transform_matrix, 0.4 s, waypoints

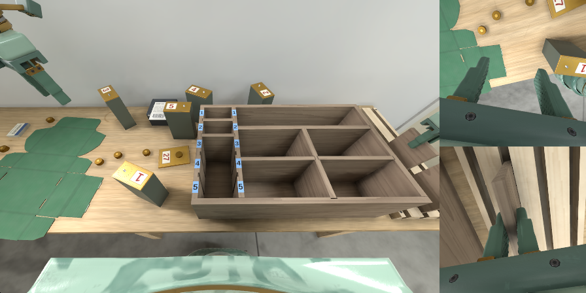R 450 -637 140, 1 2 -100, 0 -100 -2, 11. L 454 378 328, 0 -1 -100, -47 -88 1, 58. Base. Head 0 54. Camera 150 0 549, 58 0 -81, 0 -100 0
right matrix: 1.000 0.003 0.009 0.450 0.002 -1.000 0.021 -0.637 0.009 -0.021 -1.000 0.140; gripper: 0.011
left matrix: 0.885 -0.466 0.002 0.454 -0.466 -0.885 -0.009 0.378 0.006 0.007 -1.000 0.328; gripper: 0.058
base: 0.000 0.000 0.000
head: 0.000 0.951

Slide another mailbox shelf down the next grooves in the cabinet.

right matrix: 1.000 0.007 0.010 0.450 0.007 -1.000 0.018 -0.636 0.010 -0.018 -1.000 0.300; gripper: 0.001
